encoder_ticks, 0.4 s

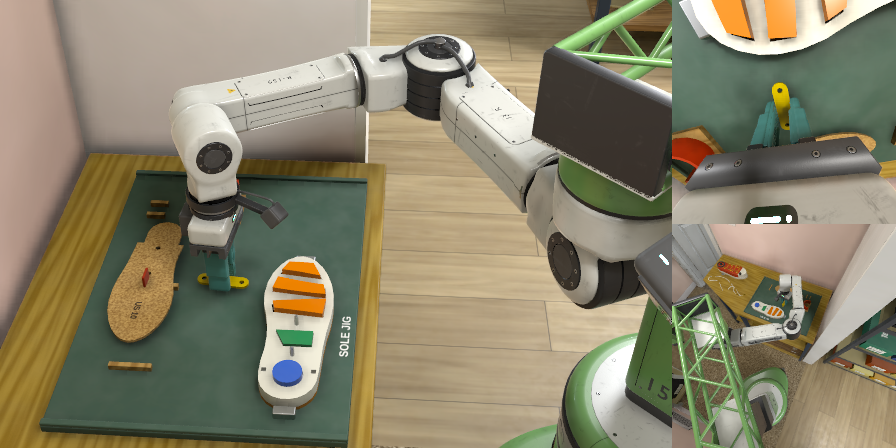R joints 113 92 -92 91 -87 88 -150, 536 -455 29, 0 1 -100, 79 61 1, 19. Torso joints 304. Base. Camera 1080 375 939, -52 -57 -64, -73 68 -1
3332,3100,1005,3079,1057,3052,343,19,304,0,0,2048

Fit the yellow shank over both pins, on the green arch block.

3342,3146,1041,3126,1103,3080,518,15,304,0,0,2048
